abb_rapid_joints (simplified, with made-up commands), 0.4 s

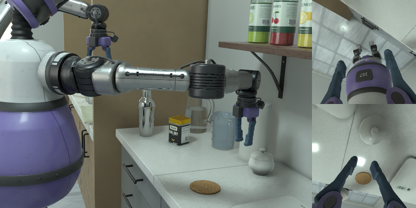R joints 111 84 -117 81 -87 84 -144, 417 -631 134, 0 0 -100, -64 -77 0, 35. L joints 141 -1 -113 90 -37 75 -108, 373 -56 344, 0 0 -100, 0 -100 0, 100. Torso joints 299. Camera -812 -880 519, 88 42 -21, 44 -90 3
T_ROB_R: MoveAbsJ [110.7,84.3,-116.9,80.7,-87.1,83.8,-144.5], v10, fine, tool0;
T_ROB_R: g_MoveTo 35.1;
T_ROB_L: MoveAbsJ [141.0,-0.5,-113.1,89.8,-36.5,75.4,-108.1], v10, fine, tool0;
T_ROB_L: g_MoveTo 100.0;
Set_torso [299.4];

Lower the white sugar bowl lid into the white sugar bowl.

T_ROB_R: MoveAbsJ [112.3,95.6,-112.9,101.6,-91.9,89.8,-133.7], v300, fine, tool0;
